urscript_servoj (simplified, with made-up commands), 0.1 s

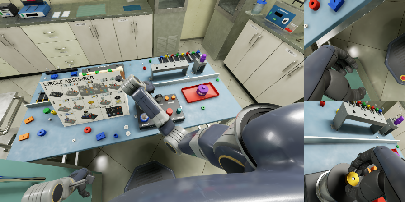R joints -21 28 -6 86 -33 -100 66, 520 -117 163, 1 1 -100, 66 -75 0, 22, tips 15 28 124, 24 65 125, 6 65 125, -10 41 57, -22 41 52. L joints -26 -51 26 133 19 -76 7, 157 252 93, -47 0 -88, -88 0 47, 40, tips 15 -19 124, 21 -74 125, 4 -74 126, -12 -75 122, -27 -77 109. Torso joints 739. Base. Head -18 56. Camera 98 -21 738, 53 -17 -83, -31 -95 0
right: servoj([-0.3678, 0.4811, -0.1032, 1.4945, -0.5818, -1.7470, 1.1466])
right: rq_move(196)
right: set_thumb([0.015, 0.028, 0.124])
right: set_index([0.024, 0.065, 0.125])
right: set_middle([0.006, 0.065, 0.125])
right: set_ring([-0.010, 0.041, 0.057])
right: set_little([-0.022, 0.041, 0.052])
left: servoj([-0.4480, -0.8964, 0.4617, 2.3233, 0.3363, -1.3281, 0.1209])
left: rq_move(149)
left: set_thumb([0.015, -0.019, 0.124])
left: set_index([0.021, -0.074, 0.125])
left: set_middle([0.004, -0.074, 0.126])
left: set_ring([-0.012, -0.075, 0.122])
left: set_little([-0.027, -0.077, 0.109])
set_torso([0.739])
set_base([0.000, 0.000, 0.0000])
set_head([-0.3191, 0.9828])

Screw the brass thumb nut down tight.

right: servoj([-0.4386, 0.6134, -0.0464, 1.2951, -0.6588, -1.9215, 1.4736])
right: rq_move(235)
right: set_thumb([0.015, 0.036, 0.122])
right: set_index([0.023, 0.061, 0.124])
right: set_middle([0.006, 0.060, 0.124])
right: set_little([-0.021, 0.040, 0.052])
left: rq_move(148)
left: set_thumb([0.015, -0.019, 0.125])
left: set_index([0.021, -0.074, 0.126])
set_base([0.000, 0.000, 0.0003])
